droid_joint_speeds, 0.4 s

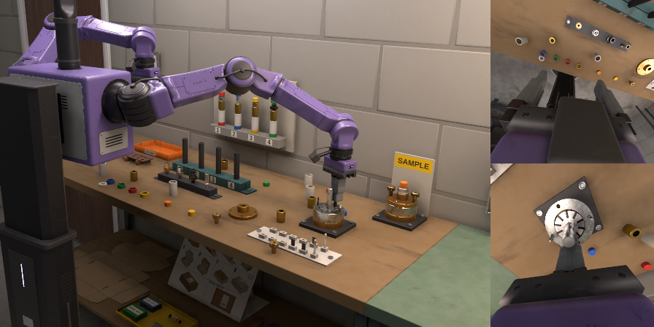R joints 113 34 -43 56 51 -71 -17, 436 -689 92, 0 0 -100, 45 89 0, 2. L joints 129 21 78 110 95 98 -127, 359 -4 307, 0 0 -100, 0 -100 0, 94. Torso joints 779. Base. Camera -957 -1215 646, 81 50 -30, 53 -85 2

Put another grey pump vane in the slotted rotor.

[-0.10, 0.03, 0.06, -0.05, 0.00, 0.05, -0.02, 1.00, 0.00, 0.00, 0.00, 0.00, 0.00, 0.00, 0.00, 0.00, 0.000, 0.000, 0.000, 0.000]
